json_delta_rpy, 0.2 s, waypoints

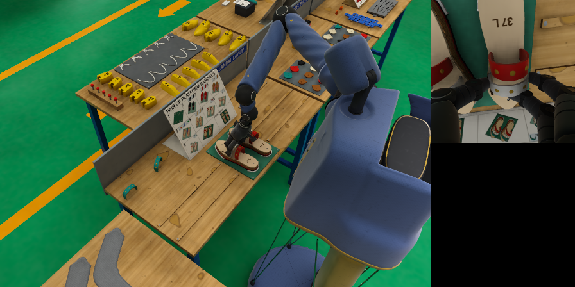R 535 -223 75, 23 0 -97, 32 94 8, 44, tips 0 -33 174, 15 51 178, -15 16 173. Base. Camera 53 929 1484, 30 -59 -74, -89 -46 0

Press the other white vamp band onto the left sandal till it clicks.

{"arm": {"position": {"x": -0.4, "y": 0.0, "z": 3.8}, "rotation": {"roll": -0.2, "pitch": -0.2, "yaw": 0.0}, "grip": 0.19, "thumb": {"thumb_x": 0.0, "thumb_y": 30.2, "thumb_z": -11.1}, "index": {"index_x": 0.0, "index_y": -42.8, "index_z": -9.0}, "middle": {"middle_x": 0.0, "middle_y": -5.4, "middle_z": -2.1}}, "base": {"forward": 0.0, "left": -0.1, "turn_left": 0.0}}
